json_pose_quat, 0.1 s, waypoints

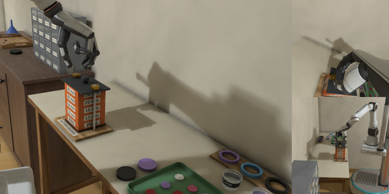R 369 501 1035, 0 1 -100, 100 -3 0, 36, tips 21 38 176, 34 95 178, 9 95 178, -14 57 93, -30 56 84. Base. Camera 179 -520 1331, 40 84 -38, 92 -39 9
{"arm": {"position": [0.369, 0.501, 1.035], "rotation": [0.002, -0.719, -0.695, -0.001], "gripper": 0.036, "thumb": [0.021, 0.038, 0.176], "index": [0.034, 0.095, 0.178], "middle": [0.009, 0.095, 0.178], "ring": [-0.014, 0.057, 0.093], "little": [-0.030, 0.056, 0.084]}, "base": [0.000, 0.000, 0.000]}

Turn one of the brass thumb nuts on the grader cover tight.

{"arm": {"position": [0.376, 0.476, 1.052], "rotation": [0.002, -0.663, -0.748, 0.002], "thumb": [0.020, 0.038, 0.176], "index": [0.034, 0.096, 0.178], "middle": [0.008, 0.096, 0.178], "ring": [-0.014, 0.057, 0.094], "little": [-0.030, 0.056, 0.085]}}
